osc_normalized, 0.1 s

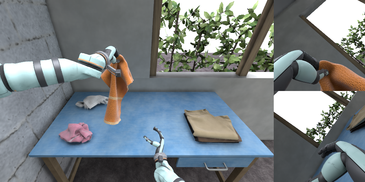R 569 -75 950, 68 68 26, 71 -71 1, 70, tips 13 -2 104, 18 81 105, 3 81 105. L 654 94 1338, 73 -15 -66, -65 14 -75, 0, tips 22 -37 103, 17 -49 106, 7 -44 104. Base. Head 0 32. Camera 79 1 1534, 85 0 -53, 0 -100 0

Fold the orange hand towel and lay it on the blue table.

[0.022, 0.002, -0.014, 0.000, 0.010, 0.000, -0.74, 0.000, 0.000, 0.000, 0.000, 0.000, 0.000, 0.000, 0.000, 0.000, 0.030, 0.002, -0.016, 0.000, 0.010, 0.000, 1.00, 0.000, 0.000, 0.000, 0.000, 0.000, 0.000, 0.000, 0.000, 0.000, 0.118, -0.004, -0.001, 0.000, 0.000]
